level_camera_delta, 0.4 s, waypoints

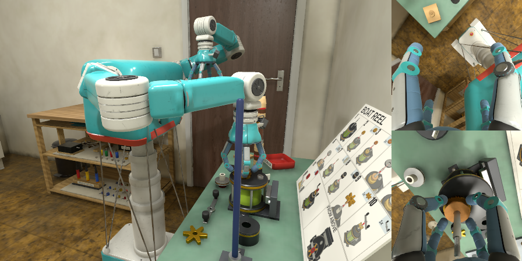R 121 262 561, -1 100 -1, -5 -1 -100, 46, tips 0 -29 123, 29 0 123, 0 31 123, -31 0 123. L 39 65 967, 0 100 0, -33 0 -94, 126, tips 0 73 123, 73 0 123, 0 -73 123, -73 0 123. Base. Camera 372, 0 27 96, 100 2 0

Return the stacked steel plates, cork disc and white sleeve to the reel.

R499488499500500500506t500496500i504500500m500502500r499500500 L500500500 B500500500
